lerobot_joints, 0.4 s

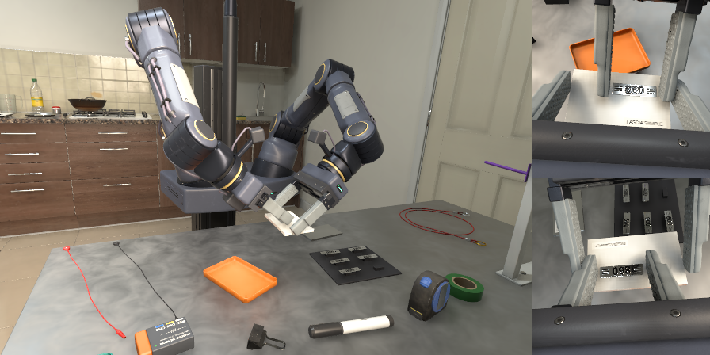R joints 13 38 -4 88 40 60 62, 541 -179 116, 16 76 -63, 98 -21 0, 48. L joints -23 66 -3 58 39 60 81, 555 -177 111, -15 -75 -65, -98 20 0, 99. Torso joints 472. Camera 1005 -535 342, -80 55 -26, 56 83 4
{"right_j1.pos": 13.1, "right_j2.pos": 38.0, "right_j3.pos": -3.8, "right_j4.pos": 88.0, "right_j5.pos": 40.1, "right_j6.pos": 60.0, "right_j7.pos": 61.6, "right_grip.pos": 44, "left_j1.pos": -23.0, "left_j2.pos": 66.2, "left_j3.pos": -2.7, "left_j4.pos": 58.1, "left_j5.pos": 38.5, "left_j6.pos": 59.6, "left_j7.pos": 80.8, "left_grip.pos": 90, "t1.pos": 471.7}

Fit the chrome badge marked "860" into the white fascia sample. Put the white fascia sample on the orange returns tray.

{"right_j1.pos": 12.8, "right_j2.pos": 36.1, "right_j3.pos": -4.3, "right_j4.pos": 87.4, "right_j5.pos": 39.2, "right_j6.pos": 62.1, "right_j7.pos": 63.4, "right_grip.pos": 44, "left_j1.pos": -22.8, "left_j2.pos": 66.3, "left_j3.pos": -2.5, "left_j4.pos": 58.0, "left_j5.pos": 38.7, "left_j6.pos": 59.8, "left_j7.pos": 80.5, "left_grip.pos": 81, "t1.pos": 471.8}
